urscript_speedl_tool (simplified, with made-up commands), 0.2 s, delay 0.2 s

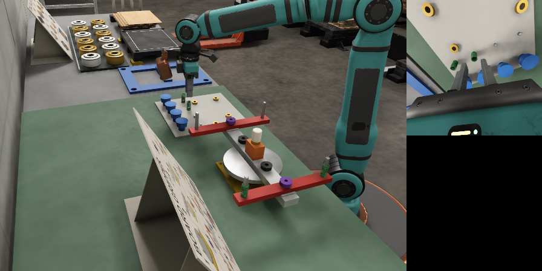R -28 557 1153, 0 100 -1, 17 -1 -99, 29. Base. Camera 632, 2 54 84, 100 -4 0

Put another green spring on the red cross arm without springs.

speedl(in_tool([0.001, -0.002, 0.001, 0.02, 0.01, 0.00]), a=5)
rq_move(188)
set_base([0.000, 0.000, 0.00])
